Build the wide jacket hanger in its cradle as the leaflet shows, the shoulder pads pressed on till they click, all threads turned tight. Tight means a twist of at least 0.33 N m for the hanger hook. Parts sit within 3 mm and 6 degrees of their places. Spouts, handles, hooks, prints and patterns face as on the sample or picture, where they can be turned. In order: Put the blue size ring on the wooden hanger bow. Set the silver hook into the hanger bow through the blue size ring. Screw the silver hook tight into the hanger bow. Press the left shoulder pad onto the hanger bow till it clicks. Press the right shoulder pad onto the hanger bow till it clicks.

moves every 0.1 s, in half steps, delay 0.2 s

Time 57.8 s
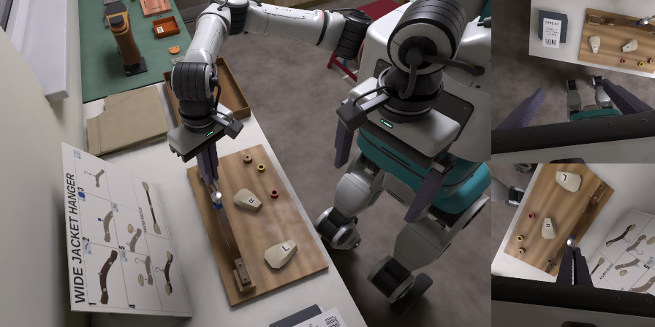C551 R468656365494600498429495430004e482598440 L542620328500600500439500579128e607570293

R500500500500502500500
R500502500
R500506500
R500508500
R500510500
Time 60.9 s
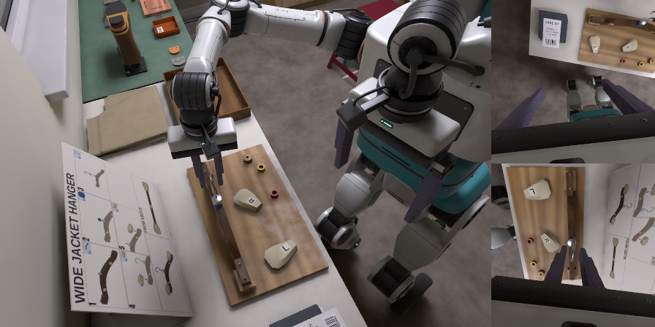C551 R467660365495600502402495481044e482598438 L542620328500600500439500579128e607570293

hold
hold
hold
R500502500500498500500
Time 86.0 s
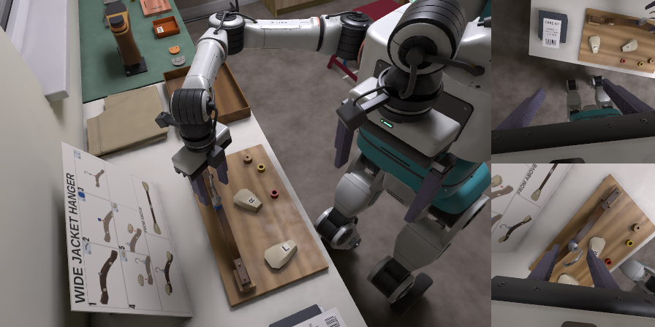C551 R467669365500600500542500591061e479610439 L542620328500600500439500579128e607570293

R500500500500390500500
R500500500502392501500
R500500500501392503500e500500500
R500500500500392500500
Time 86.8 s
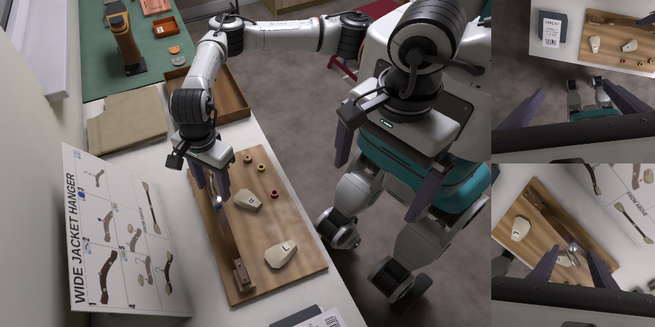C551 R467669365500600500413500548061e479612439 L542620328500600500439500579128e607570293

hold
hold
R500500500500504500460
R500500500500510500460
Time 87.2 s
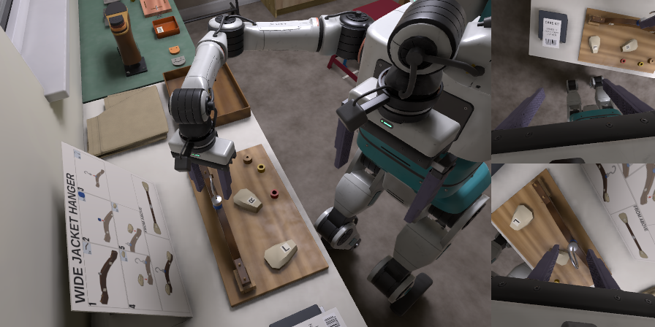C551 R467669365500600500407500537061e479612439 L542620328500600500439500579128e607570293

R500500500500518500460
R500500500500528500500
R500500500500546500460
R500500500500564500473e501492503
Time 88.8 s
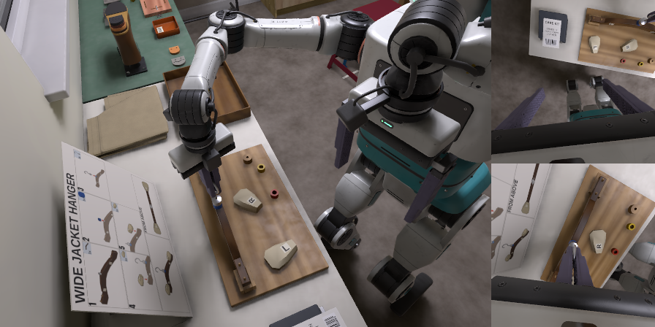C551 R468669365500600501585500552004e480609438 L542620328500600500439500579128e607570293

R498504499498604499500
R500504500497604501500e501492504
R500504500497604501500
R498506499498604499500
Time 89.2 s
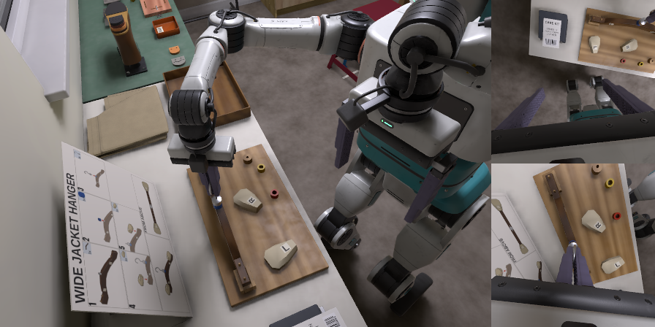C551 R467669365500600501597500476004e480609438 L542620328500600500439500579128e607570293

R498506499500604500500
R498506499499604502500
R500506500499604502500e501492503
R498506499499604502500
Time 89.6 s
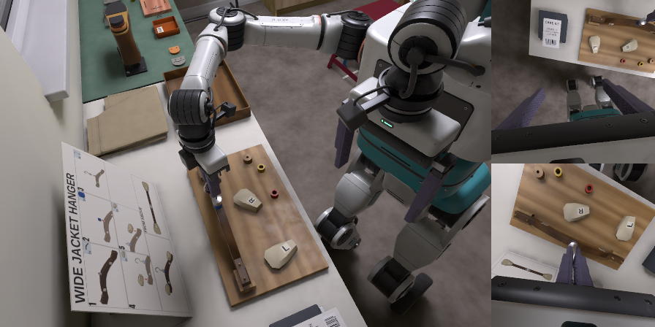C551 R468669365501600500551500414004e480607438 L542620328500600500439500579128e607570293

R498506499499604502500
R498506499500606500500
R498508499500606500500
R500508500499600502500
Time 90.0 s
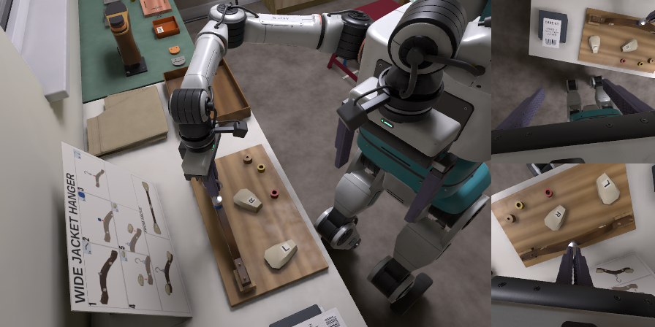C551 R468669365500600500475500403004e480606439 L543620328500600500439500579128e607570293

R500508500501584503500e503490499
R498508499502568501500e503490499
R498508499502554501500
R498508499502542501500
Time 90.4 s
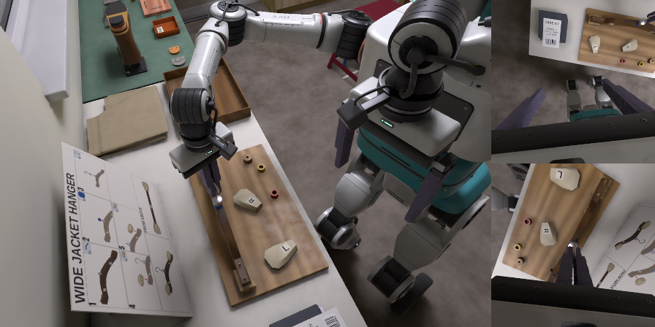C551 R468669365500600499419500441004e480604439 L543620329500600500439500579128e607570293

R498508499502530501500
R500508500502522501500
hold
R500508500500510500500
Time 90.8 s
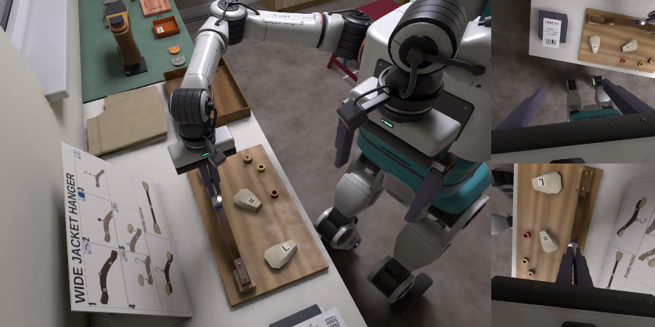C551 R467669365500600500407500463004e481603439 L543620329500600500439500579128e607570293

hold
hold
R498508499500504500540
R500508500500504500540
R500508500500504500540
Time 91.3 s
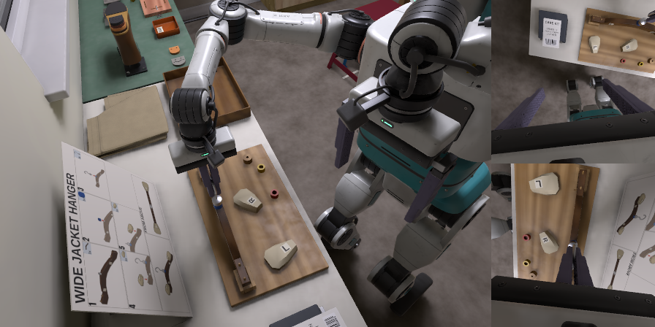C551 R467669365500600500406500466005e481603439 L543620328500600500439500579128e607570293

R500508500501504498540
R498502499500504500540
R501498498500502500529
hold
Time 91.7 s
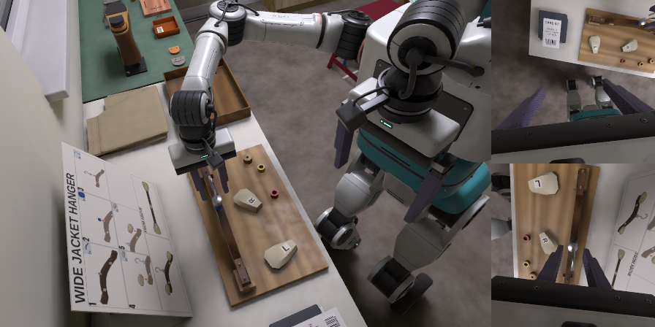C551 R467670365500600500406500467045e481604439 L542620328500600500439500579128e607570293

R500500500
hold
hold
R500498500
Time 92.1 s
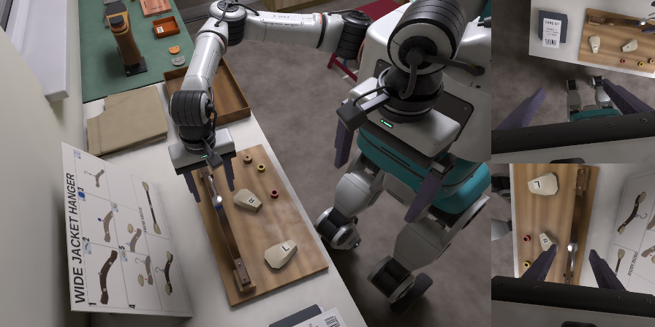C551 R467670365500600500405500468072e481604439 L542620328500600500439500579128e607570293

R500486500
R500466500
R500442500
R506428496500496500500
R533454480500480500500
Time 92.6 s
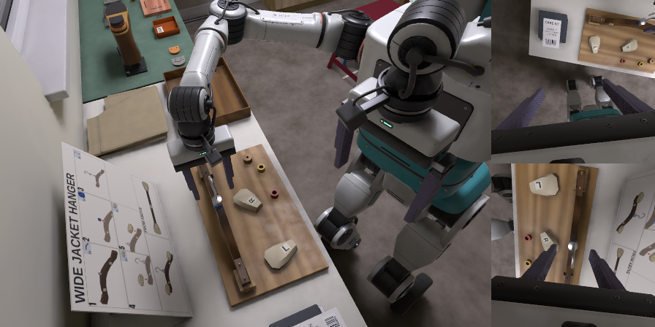C551 R467667365500600500405500467072e481602439 L542620328500600500439500579128e607570293

R558496464502462501500
R566528460502442501500
R558544464500428500500
R549546471500422500500
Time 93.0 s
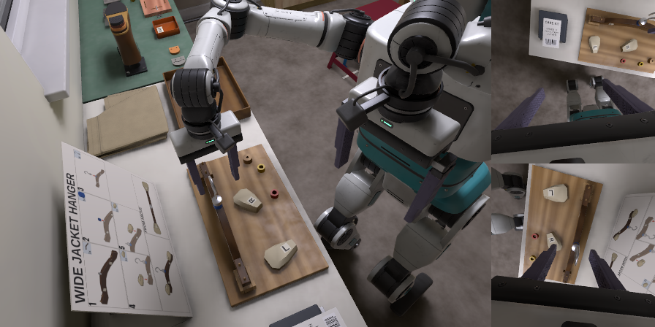C551 R474657361500600500411500454072e482598435 L542620328500600500439500579128e607570293

R546544472500420500500
R544544473498420499500e501518475
R541544475498420499500
R540544476500420500500
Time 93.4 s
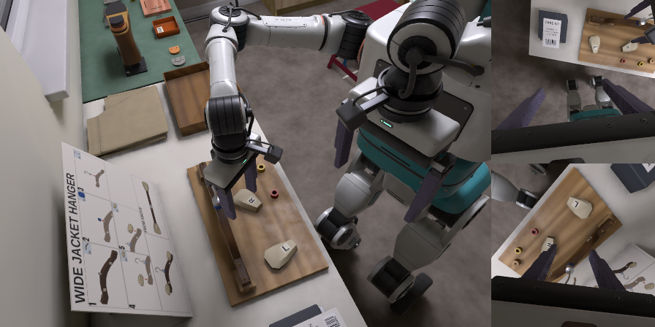C551 R485667353499600501451500413072e482603428 L542620328500600500439500579128e607570293

R544546473500420500500
R547550470500422500500
R547554470500426500500
R546558472500442500500
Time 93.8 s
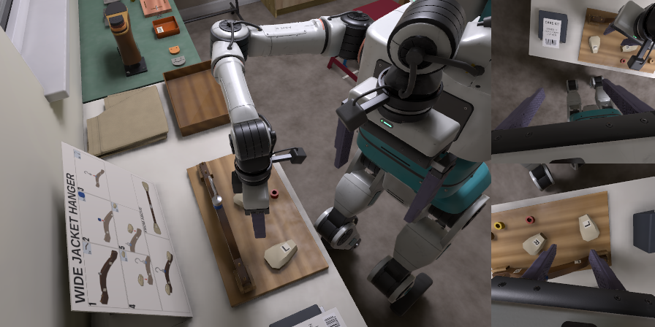C551 R495677348500600500511500401072e483608422 L542620328500600500439500579128e607570293

R543556475500460500500
R530544483500478500500
R514530490498492499500
R503514497
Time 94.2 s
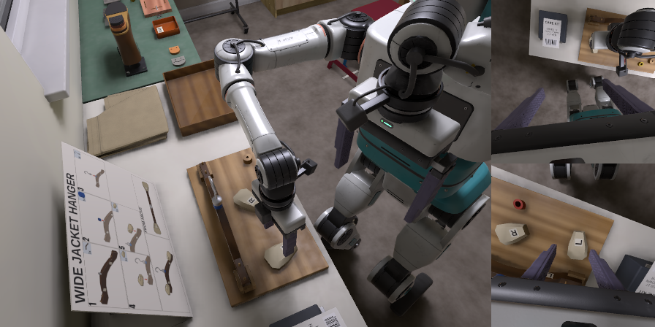C551 R505689341499600501553501415072e485614413 L542620328500600500439500579128e607570293

R502504501
hold
R500500500
R500502500
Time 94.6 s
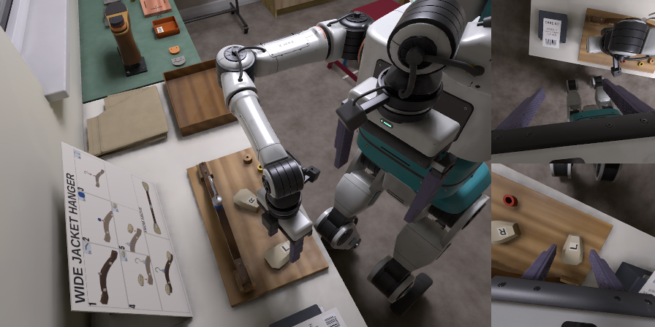C551 R507693340500600500556500417072e485616412 L542620328500600500439500579128e607570293

R498508499
R498518499
R501532498500498500500
R501540498
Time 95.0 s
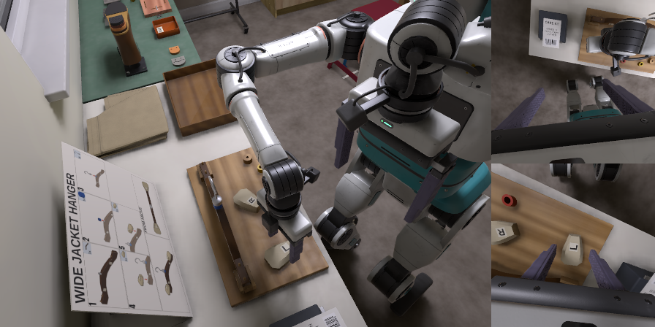C551 R507695340500600500556500417072e485617412 L542620328500600500439500579128e607570293

R500538500
R499528502
R500512500
R500504500
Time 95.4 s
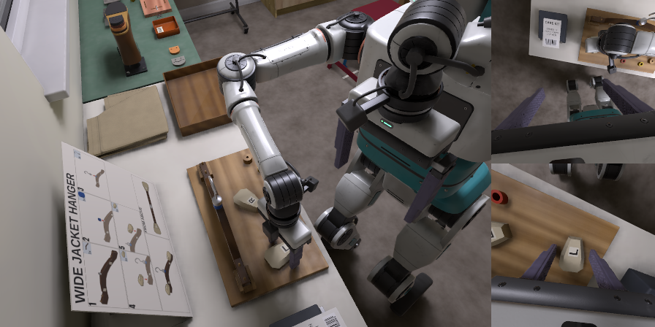C551 R507702340500600500557500418072e485621411 L542620328500600500439500579128e607570293

hold
R500500500
R500500500500500500460
R500498500500500500460
R500500500500500500460
R500500500
hold
R500500500500500500460
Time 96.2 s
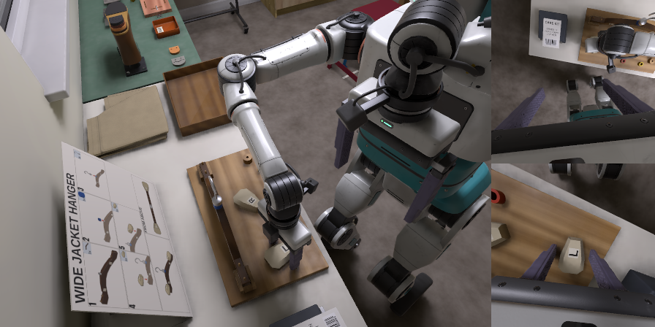C551 R507703340500600500557500418072e485622411 L542620328500600500439500579128e607570293

R500498500500500500490
R500486500500500500490
R498472499500498500490
R488456493500480500500
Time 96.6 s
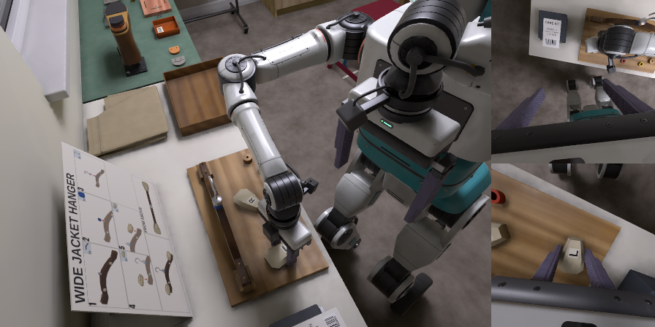C551 R507703340500600500557500418051e485622411 L542620328500600500439500579128e607570293

R476448485500460500500
R465456479502440501500
R460468475502426501500
R458478474500420500500
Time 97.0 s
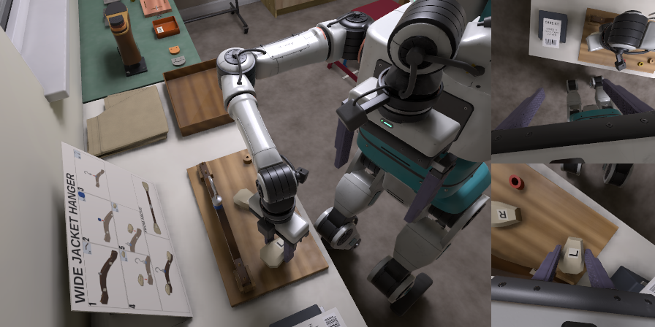C551 R503694338500600500573500431051e485618411 L542620328500600500439500579128e607570293

R458484476498418499500
R456488475498418499500
R453490472500420500500
R450494469499430502500
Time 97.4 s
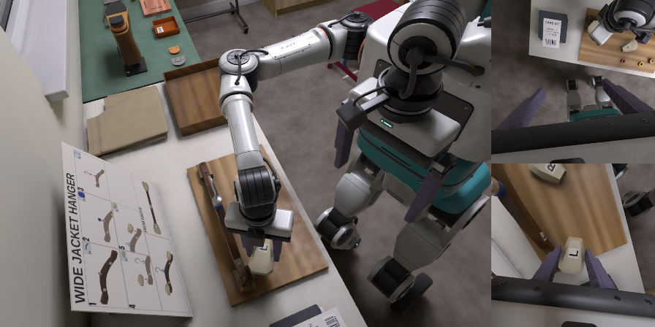C551 R494689333501600500599499485051e487617408 L542620328500600500439500579128e607570293

R449500471499446502500
R464510481499468502500
R483516489499486502500
R493514495
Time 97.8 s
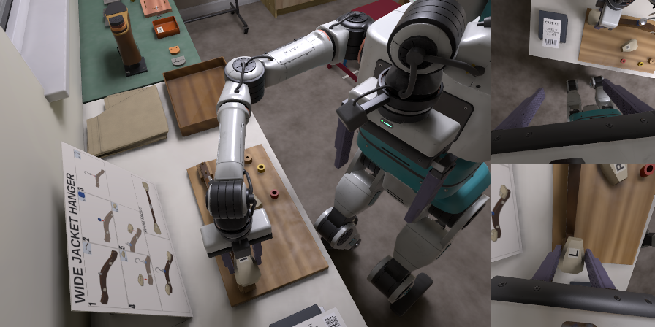C551 R483688327501600500595499531051e490618402 L542620328500600500439500579128e607570293

R499508497
hold
hold
hold
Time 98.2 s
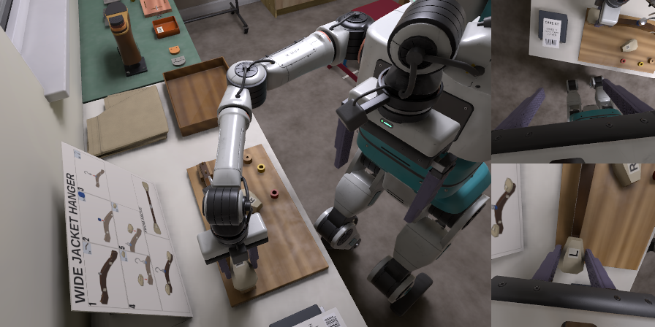C551 R482691326500600500594500534051e491619400 L542620328500600500439500579128e607570293

R500504500
R502508501
R502510501
R499510502
R499510502
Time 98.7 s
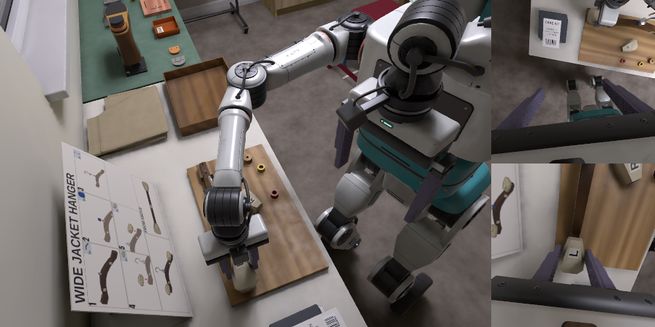C551 R482692326500600500594500534051e491620400 L542620328500600500439500579128e607570293

R500512500
R500512500
R500510500
hold
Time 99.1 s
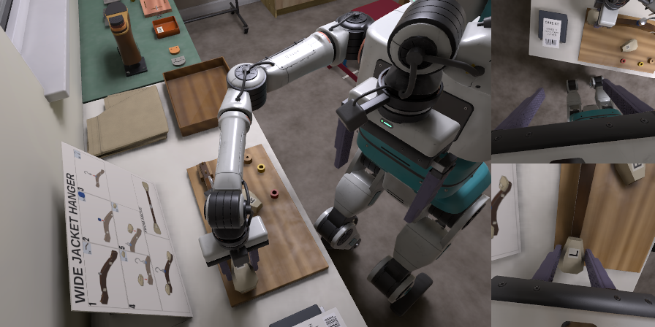C551 R482694326500600500594500534051e491621400 L542620328500600500439500579128e607570293

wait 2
R500508500
R500512500
R500516500
R500522500
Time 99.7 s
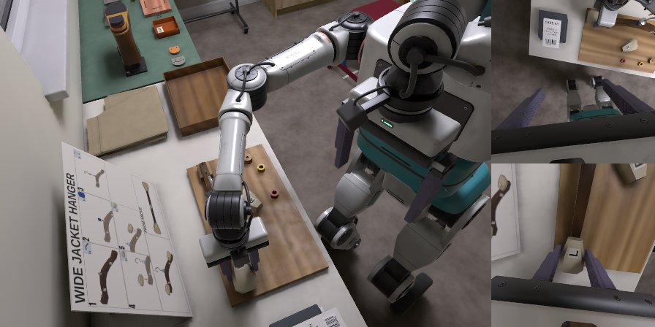C551 R482695326500600500594500534051e491621400 L543620328500600500439500579128e607570293

R500526500
R500530500
hold
hold
R500524500
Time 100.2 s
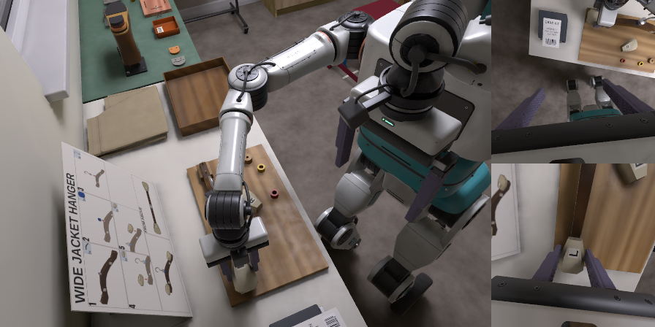C551 R482695326500600500594500534051e491622400 L543620329500600500439500579128e607570293

R500516500
R500510500
R500504500
R500502500500500500500
hold
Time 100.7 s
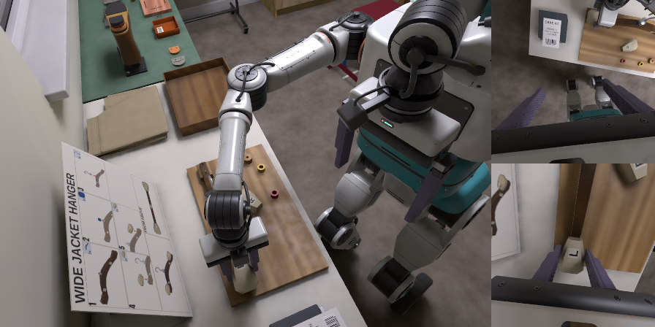C551 R482695326500600500594500534051e491622400 L543620328500600500439500579128e607570293

hold
R500502500500500500521
hold
hold
hold
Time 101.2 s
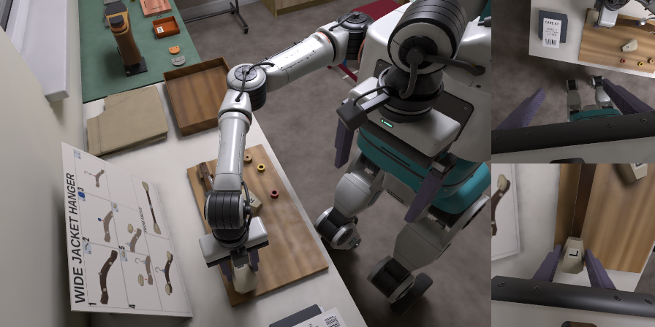C551 R482695326501600499594500534053e491621400 L542620328500600500439500579128e607570293

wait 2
R500492500
R500478500
R505462508
R515448524500496500500
